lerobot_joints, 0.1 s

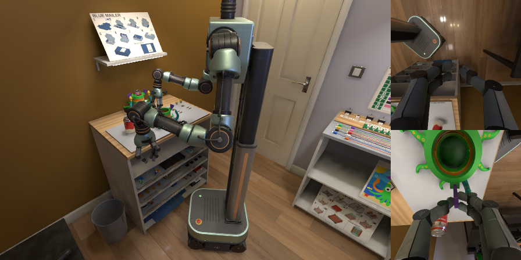R joints 6 4 100 17 -99 -137, 474 -211 1013, 11 21 -97, -78 62 4, 2, tips 0 -10 145, 12 10 146, -12 10 146. L joints -6 29 116 33 -108 -124, 370 335 1045, -3 -2 -100, 74 67 -4, 13, tips 0 16 145, 12 -15 147, -12 -15 147. Torso joints 945. Base. Camera 126 990 1625, 5 -84 -54, -100 -7 1
{"right_j1.pos": 6.4, "right_j2.pos": 4.4, "right_j3.pos": 100.2, "right_j4.pos": 16.8, "right_j5.pos": -99.5, "right_j6.pos": -137.5, "right_grip.pos": 2, "right_thumb_x.pos": 0.0, "right_thumb_y.pos": -9.7, "right_thumb_z.pos": 144.9, "right_index_x.pos": 11.5, "right_index_y.pos": 9.9, "right_index_z.pos": 146.1, "right_middle_x.pos": -11.5, "right_middle_y.pos": 9.8, "right_middle_z.pos": 146.1, "left_j1.pos": -5.8, "left_j2.pos": 29.5, "left_j3.pos": 115.8, "left_j4.pos": 32.6, "left_j5.pos": -108.2, "left_j6.pos": -124.4, "left_grip.pos": 11, "left_thumb_x.pos": 0.0, "left_thumb_y.pos": 15.9, "left_thumb_z.pos": 145.4, "left_index_x.pos": 11.5, "left_index_y.pos": -14.5, "left_index_z.pos": 146.7, "left_middle_x.pos": -11.5, "left_middle_y.pos": -14.7, "left_middle_z.pos": 146.6, "t1.pos": 945.0, "forward.pos": 0.0, "left.pos": 0.0, "turn_left.pos": 0.0}

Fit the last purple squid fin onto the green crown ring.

{"right_j1.pos": 7.5, "right_j2.pos": 3.0, "right_j3.pos": 98.9, "right_j4.pos": 14.0, "right_j5.pos": -100.7, "right_j6.pos": -137.7, "right_grip.pos": 0, "right_thumb_x.pos": 0.0, "right_thumb_y.pos": 5.6, "right_thumb_z.pos": 137.0, "right_index_x.pos": 11.5, "right_index_y.pos": -2.3, "right_index_z.pos": 141.0, "right_middle_x.pos": -11.5, "right_middle_y.pos": -2.3, "right_middle_z.pos": 141.0, "left_j1.pos": -5.7, "left_j2.pos": 29.4, "left_j3.pos": 115.7, "left_j4.pos": 32.6, "left_j5.pos": -108.2, "left_j6.pos": -124.5, "left_grip.pos": 10, "left_thumb_x.pos": 0.0, "left_thumb_y.pos": 15.6, "left_thumb_z.pos": 145.3, "left_index_x.pos": 11.5, "left_index_y.pos": -14.6, "left_index_z.pos": 146.7, "left_middle_x.pos": -11.5, "left_middle_y.pos": -14.0, "left_middle_z.pos": 146.5, "t1.pos": 945.0, "forward.pos": 0.0, "left.pos": 0.3, "turn_left.pos": 0.0}
